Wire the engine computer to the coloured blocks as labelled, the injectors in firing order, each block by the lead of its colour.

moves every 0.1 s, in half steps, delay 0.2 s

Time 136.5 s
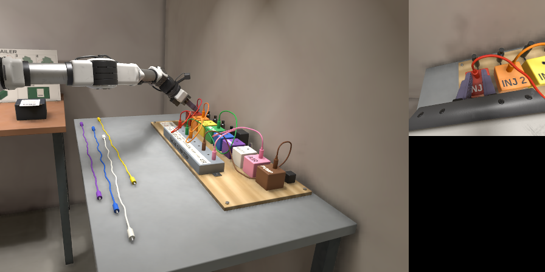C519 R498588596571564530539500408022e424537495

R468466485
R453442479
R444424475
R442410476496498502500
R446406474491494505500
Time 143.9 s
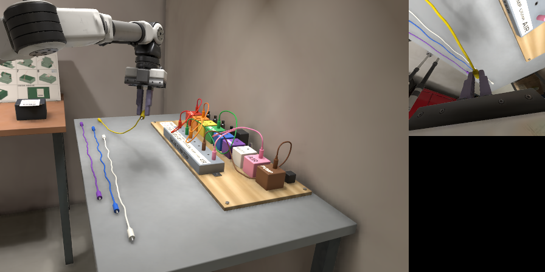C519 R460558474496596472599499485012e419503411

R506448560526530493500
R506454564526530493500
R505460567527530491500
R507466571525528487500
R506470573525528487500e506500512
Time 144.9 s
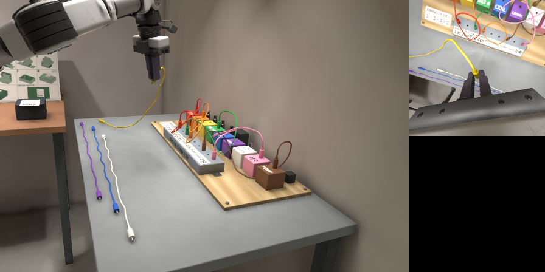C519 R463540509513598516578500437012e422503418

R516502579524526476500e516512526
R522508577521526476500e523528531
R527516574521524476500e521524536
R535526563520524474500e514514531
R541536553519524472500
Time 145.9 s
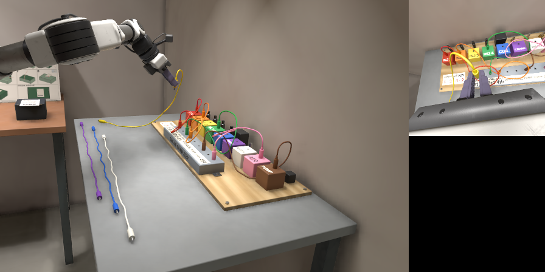C519 R480554539564570531544500410012e430512432

R525612509504506491500e514546522
R517610507
R511602503
R504580500
R502554499
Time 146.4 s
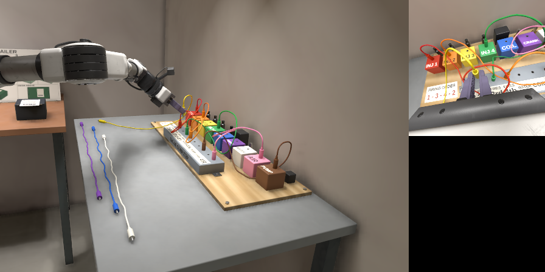C519 R486581542571564530539500408012e433526437

R499528498
R500510500
hold
hold
hold
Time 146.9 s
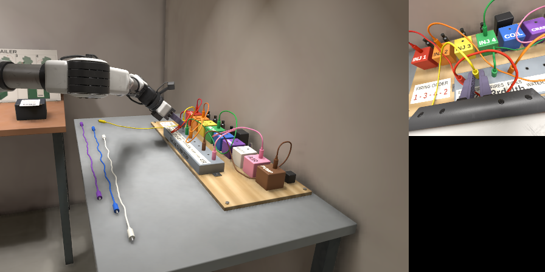C519 R486588542571564530539500408012e434531437

hold
R500502500
R500506500
R500510500
R500512500
R500514500
R500516500
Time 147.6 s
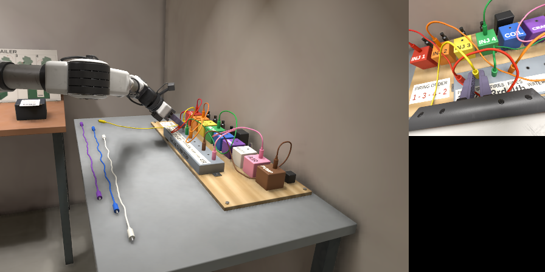C519 R486590542571564530539500408012e434532437

R500520500
R500526500e501504506
R500532500e501506506
R500536500
R500532500
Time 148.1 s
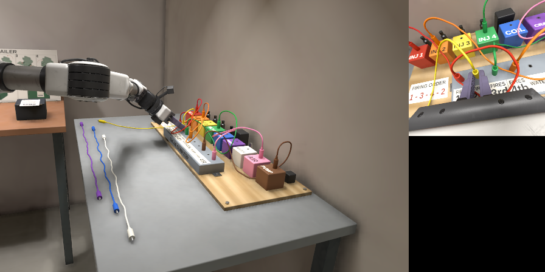C519 R486593542572562531539500408012e434533438

hold
hold
R500522500
R500510500
R500502500
R500496500498500505510
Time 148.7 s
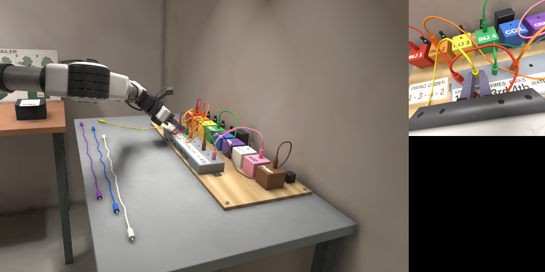C519 R486593542572562531539500408012e434533438

R500494500
hold
hold
hold
hold
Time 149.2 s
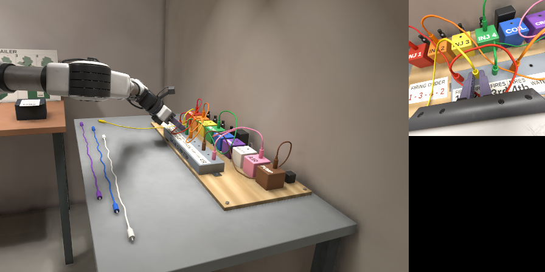C519 R486592542571564530539500408022e434532438

R497500499
R483484493
R468464485
R450440478
R441424474498500501500
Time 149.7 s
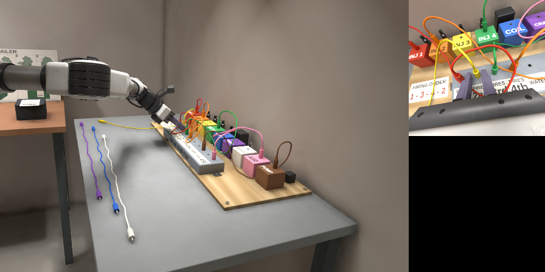C519 R483588541571564530539500408022e434530436

R441410474496502509500e485430476
R446408478493506517500
R450418490489510526500
R450436503486512534500
R444452518486512539500
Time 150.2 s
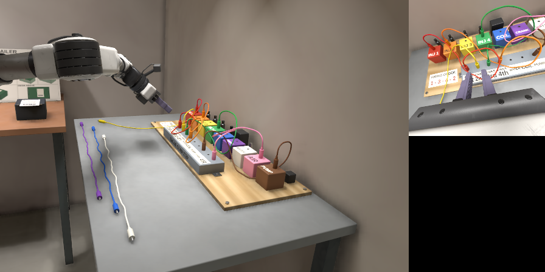C519 R469567535565572525536500407022e430515431

R438464528488512538500
R433476535488512538500
R434484541488514538500
R433490544490516537500
R434494546492516536500
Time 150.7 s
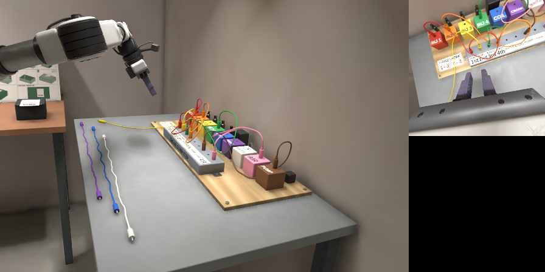C519 R454559541542590512526500403022e431509447

R435498547494516537500
R434500550494516537500
R432504551494516537500
R431506554497518538500
R431508554499518537500
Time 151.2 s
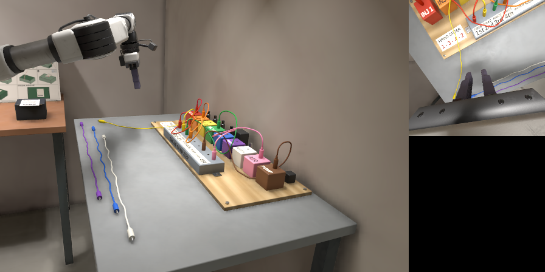C519 R437558554511599502512500401022e431511465

R431510554501520536500
R432514556500520534500
R432518556501520536500
R430522556502520535500
R432528556504522534500
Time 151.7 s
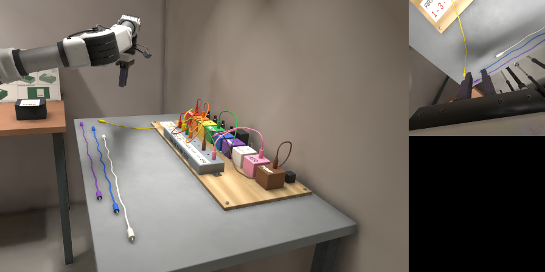C519 R419560568480598502495500400022e429519479

R434536555508524532500
R435544552508524532500
R441556546509526531500
R448568543508526529500
R459584535508524525500
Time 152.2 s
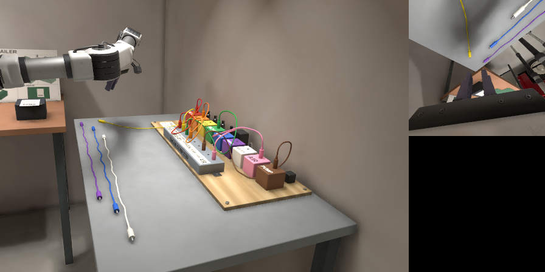C519 R402570582453587513475501403022e428533485

R469592527508518520500e498584488
R481582516506512512500e496572488
R492562506
R498532501
R500512500
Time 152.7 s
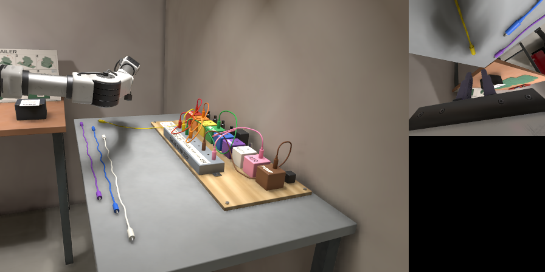C519 R394590589442577527459501409022e428551483

hold
hold
R499516498
R497534499
R497544499
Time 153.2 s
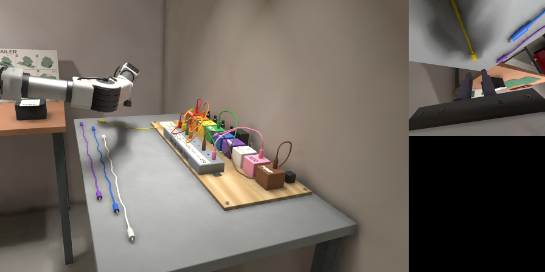C519 R394594589442577527459501409022e428552483

R498542501
R500534500
R500528500
R500520500
R500516500
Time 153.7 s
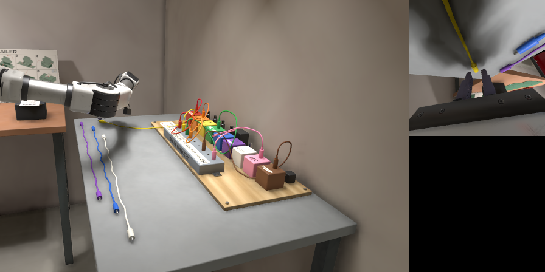C519 R393603589442577527459501409022e427556483

hold
hold
hold
R500500500500500500478
hold
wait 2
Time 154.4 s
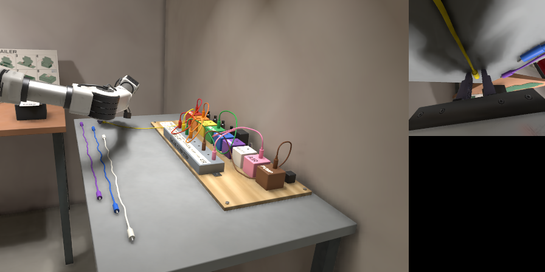C519 R393606589442577527459501409022e426557483

hold
hold
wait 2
R501478497
R503454492
R509424482498498496500
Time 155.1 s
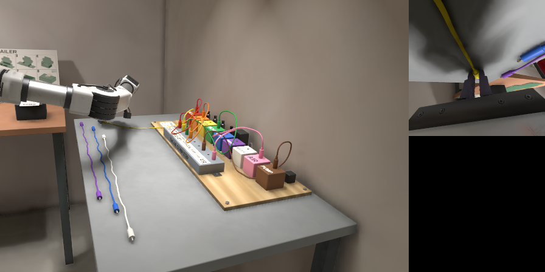C519 R393606589442577527459501409011e427557483

R511408474495496491500
R515398468493494481500
R516398460490490476500
R516398458489488470500
R520402456488488468500
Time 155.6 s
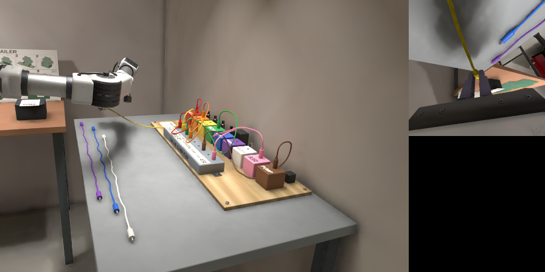C519 R396582582450584521463501407011e430540480

R527406448487488466500e496410488
R534414440487486466500
R544426432490486467500
R550436427491486466500
R559448422492486468500
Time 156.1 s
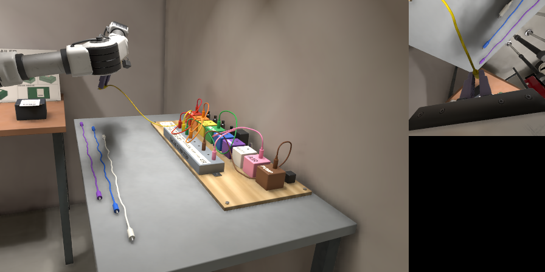C519 R404558568476597508474501403011e430517475

R561460419492486468500
R567472416492486468500
R570482414494484467500
R576488420495484469500e499480424
R581490426495486469500e497486425
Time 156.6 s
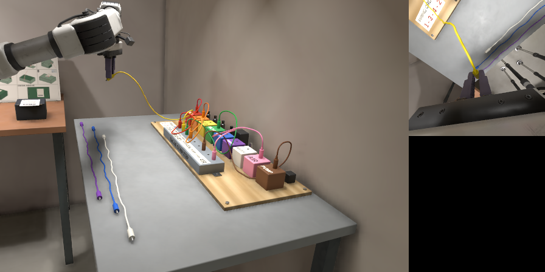C519 R418549549501600501485501401011e429504458

R590492440498486470500
R600494455498484470500
R607494476500484470500
R610496495500484470500
R608496514502484470500
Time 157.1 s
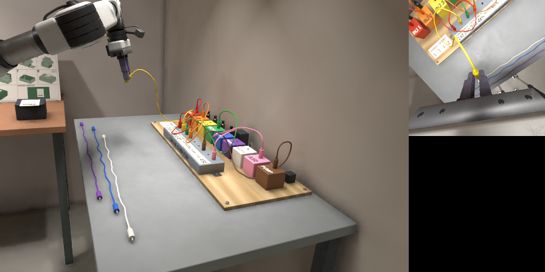C519 R441547533528596500499500400011e428502443

R605498529502482470500
R602498544503482471500
R600500554504482473500
R599502557506482472500
R597502558507480474500
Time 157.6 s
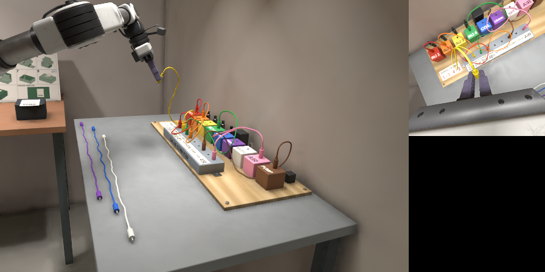C519 R471546540552585508516500401011e429503446

R597504558509480473500
R597508558509482475500
R597516556509482478500
R595524552508482480500
R582548545508486485500
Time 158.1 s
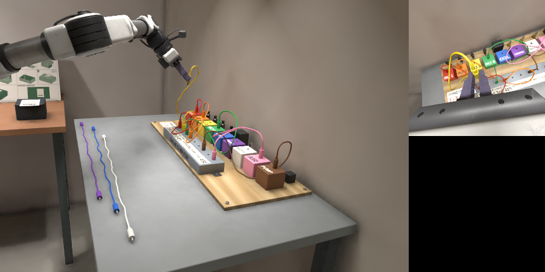C519 R494547552566572521530500405011e431510454

R565574534507490487500
R543596523
R524606517
R512606510
R505598506
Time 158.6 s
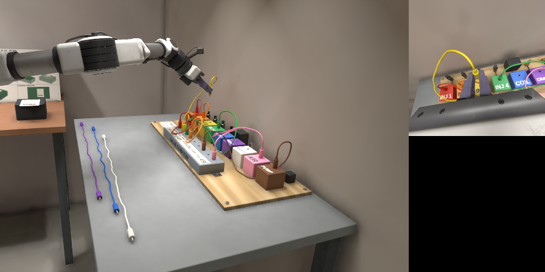C519 R511563560571564530539499408011e434524460

R502576504
R499550503
R500524500
hold
hold
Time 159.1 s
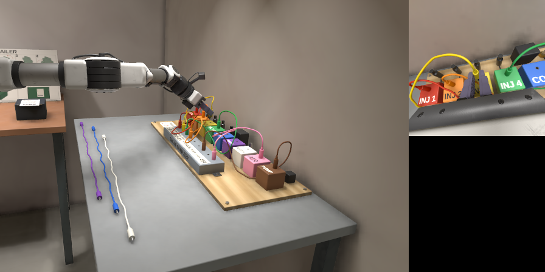C519 R512583561571564530539500408011e434533462

hold
R500504500
R500508500
R498512501
R500512500
R500514500
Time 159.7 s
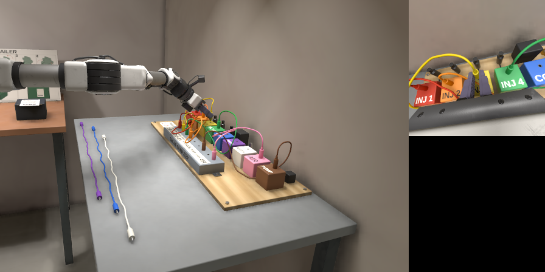C519 R512584561571564530539500408011e434534462

R500516500
R498520501
R498526501
R500534500
R500540500
